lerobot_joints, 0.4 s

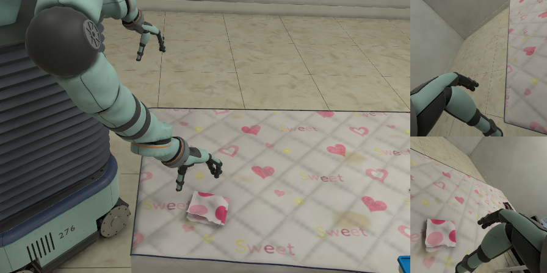R joints -33 44 -5 106 111 21 -67, 213 -457 172, 10 -3 -99, 94 -32 10, 80, tips 12 -7 104, 18 85 105, 3 86 105. L joints 38 8 -47 105 10 -103 89, 466 -20 251, 0 0 -100, -100 0 0, 81, tips 13 10 103, 18 -89 104, 3 -89 105. Torso joints 16. Camera -312 -911 812, 62 51 -60, 67 -74 5
{"right_j1.pos": -33.0, "right_j2.pos": 44.1, "right_j3.pos": -5.4, "right_j4.pos": 105.6, "right_j5.pos": 111.2, "right_j6.pos": 21.0, "right_j7.pos": -66.7, "right_grip.pos": 99, "right_thumb_x.pos": 12.4, "right_thumb_y.pos": -7.2, "right_thumb_z.pos": 104.2, "right_index_x.pos": 17.8, "right_index_y.pos": 85.3, "right_index_z.pos": 105.4, "right_middle_x.pos": 3.5, "right_middle_y.pos": 85.6, "right_middle_z.pos": 105.1, "left_j1.pos": 37.5, "left_j2.pos": 7.6, "left_j3.pos": -47.2, "left_j4.pos": 105.3, "left_j5.pos": 9.8, "left_j6.pos": -103.2, "left_j7.pos": 88.8, "left_grip.pos": 100, "left_thumb_x.pos": 12.8, "left_thumb_y.pos": 10.3, "left_thumb_z.pos": 103.3, "left_index_x.pos": 17.8, "left_index_y.pos": -89.0, "left_index_z.pos": 104.3, "left_middle_x.pos": 3.4, "left_middle_y.pos": -89.5, "left_middle_z.pos": 105.3, "t1.pos": 15.8}

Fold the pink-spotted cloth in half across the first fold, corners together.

{"done": true}
